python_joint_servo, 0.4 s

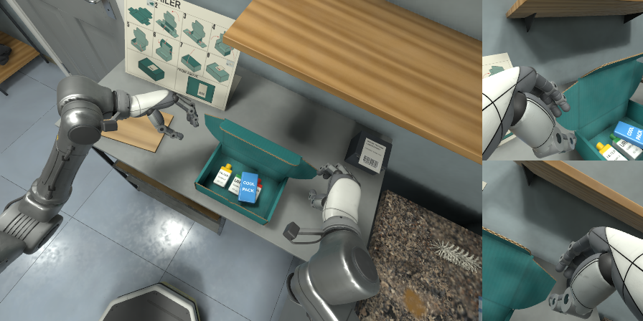R joints 61 63 -60 111 25 -57 83, 762 -226 240, 42 17 -89, 91 -6 42, 34, tips 14 25 134, 24 76 135, 6 76 135, -11 77 131. L joints 42 21 -3 99 52 -77 23, 749 136 202, 7 -60 -80, -92 26 -28, 34, tips 14 -25 134, 25 -76 136, 7 -76 135, -11 -77 131. Torso joints 772. Base. Camera 502 -82 738, 40 8 -91, 45 -89 12
right.servo_j([1.061, 1.106, -1.048, 1.944, 0.444, -0.997, 1.448])
right.gripper.move(0.034)
right.move_thumb(0.014, 0.025, 0.134)
right.move_index(0.024, 0.076, 0.135)
right.move_middle(0.006, 0.076, 0.135)
right.move_ring(-0.011, 0.077, 0.131)
left.servo_j([0.736, 0.370, -0.056, 1.735, 0.907, -1.339, 0.395])
left.gripper.move(0.034)
left.move_thumb(0.014, -0.025, 0.134)
left.move_index(0.025, -0.076, 0.136)
left.move_middle(0.007, -0.076, 0.135)
left.move_ring(-0.011, -0.077, 0.131)
torso.move(0.772)
base.move(0.000, 0.000, 0.000)

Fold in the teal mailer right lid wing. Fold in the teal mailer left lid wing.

right.servo_j([1.137, 1.131, -1.070, 1.764, 0.893, -0.750, 1.262])
right.gripper.move(0.035)
right.move_index(0.025, 0.076, 0.135)
left.servo_j([0.865, 0.347, -0.097, 1.632, 0.708, -1.452, 0.701])
left.move_middle(0.007, -0.075, 0.135)
